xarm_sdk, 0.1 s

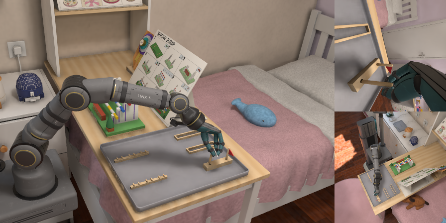R 592 -281 81, -2 -55 -83, 100 -5 1, 0, tips 13 34 104, 20 44 105, 5 44 105. Base. Camera -56 -993 796, 46 73 -52, 87 -49 7
arm.set_servo_cartesian([591.6, -281.1, 81.4, 179.3, 33.7, 87.0])
arm.set_gripper_position(0)
arm.move_thumb(12.9, 33.6, 104.0)
arm.move_index(20.4, 43.8, 105.4)
arm.move_middle(4.8, 44.3, 105.4)
base.move(0.0, 0.0, 0.0)

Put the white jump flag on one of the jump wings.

arm.set_servo_cartesian([591.0, -266.7, 95.5, 180.9, 34.1, 86.8])
arm.move_thumb(13.8, 41.4, 101.3)
arm.move_index(19.3, 40.2, 104.3)
arm.move_middle(5.2, 41.4, 103.2)
base.move(0.1, -0.1, 0.0)
